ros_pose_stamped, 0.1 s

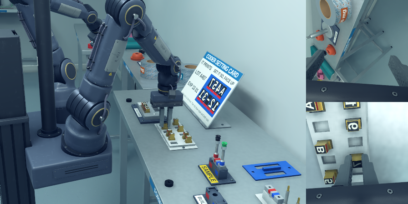R 360 -174 35, 0 0 -100, -98 21 0, 15. L 348 408 208, 58 41 -71, -74 -11 -66, 110. Base. Camera -262 -1289 602, 42 83 -36, 90 -44 4
right_pose: {position: {x: 0.3598, y: -0.1740, z: 0.0348}, orientation: {x: 0.630, y: -0.777, z: -0.001, w: 0.000}}
right_gripper: {position: 0.0151}
left_pose: {position: {x: 0.3483, y: 0.4083, z: 0.2083}, orientation: {x: -0.735, y: 0.560, z: -0.113, w: 0.365}}
left_gripper: {position: 0.1100}
base: {forward: 0.0000, left: 0.0000, turn_left: 0.000}

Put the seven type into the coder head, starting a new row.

right_pose: {position: {x: 0.3602, y: -0.1734, z: 0.0541}, orientation: {x: 0.630, y: -0.777, z: 0.000, w: 0.000}}
right_gripper: {position: 0.0081}
left_pose: {position: {x: 0.3485, y: 0.4083, z: 0.2082}, orientation: {x: -0.735, y: 0.560, z: -0.113, w: 0.366}}
